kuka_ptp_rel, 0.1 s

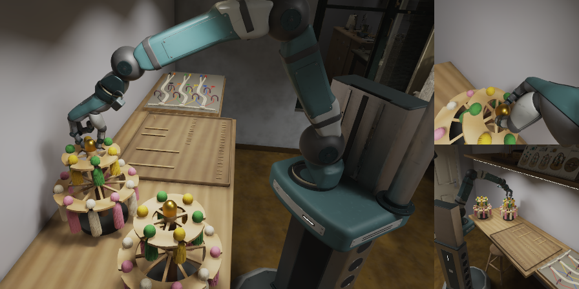R joints 25 20 95 28 0, 614 -238 262, 0 0 -100, 91 -42 0, 12, tips 15 29 124, 15 66 126, 7 44 64. Torso joints 648. Base. Camera 619 462 658, -40 -76 -51, -90 43 6

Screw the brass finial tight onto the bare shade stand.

GRIP(0.0)
SET_thumb({thumb_x -0.5, thumb_y -7.3, thumb_z 1.5})
SET_index({index_x -1.1, index_y 8.8, index_z 2.0})
SET_middle({middle_x 0.0, middle_y 0.0, middle_z 1.7})
